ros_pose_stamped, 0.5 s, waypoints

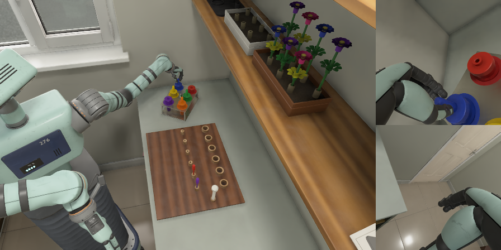R 480 38 364, 0 0 -100, 100 0 0, 81, tips 13 -10 103, 18 89 104, 3 90 105. L -163 818 138, -1 3 -100, 13 -99 -4, 13, tips 13 -27 105, 17 -51 105, 3 -54 105. Base. Camera 800 37 1096, -50 45 -74, 66 75 1
right_pose: {position: {x: 0.4802, y: 0.0383, z: 0.3636}, orientation: {x: 0.707, y: 0.707, z: 0.000, w: 0.000}}
right_gripper: {position: 0.0806}
right_thumb: {thumb_x: 0.0126, thumb_y: -0.0103, thumb_z: 0.1033}
right_index: {index_x: 0.0178, index_y: 0.0890, index_z: 0.1043}
right_middle: {middle_x: 0.0034, middle_y: 0.0896, middle_z: 0.1053}
left_pose: {position: {x: -0.1634, y: 0.8181, z: 0.1382}, orientation: {x: -0.998, y: -0.066, z: 0.006, w: 0.018}}
left_gripper: {position: 0.0126}
left_thumb: {thumb_x: 0.0128, thumb_y: -0.0270, thumb_z: 0.1046}
left_index: {index_x: 0.0174, index_y: -0.0509, index_z: 0.1053}
left_middle: {middle_x: 0.0034, middle_y: -0.0537, middle_z: 0.1054}
base: {forward: 0.0000, left: 0.0000, turn_left: 0.000}

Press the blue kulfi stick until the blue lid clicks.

right_pose: {position: {x: 0.4802, y: 0.0383, z: 0.3636}, orientation: {x: 0.707, y: 0.707, z: -0.002, w: -0.001}}
left_pose: {position: {x: -0.1698, y: 0.8386, z: 0.1604}, orientation: {x: -0.998, y: -0.066, z: 0.001, w: 0.002}}
left_gripper: {position: 0.0247}
left_thumb: {thumb_x: 0.0129, thumb_y: -0.0215, thumb_z: 0.1045}
left_index: {index_x: 0.0174, index_y: -0.0573, index_z: 0.1053}
left_middle: {middle_x: 0.0034, middle_y: -0.0582, middle_z: 0.1054}
base: {forward: 0.0000, left: 0.0000, turn_left: -0.001}
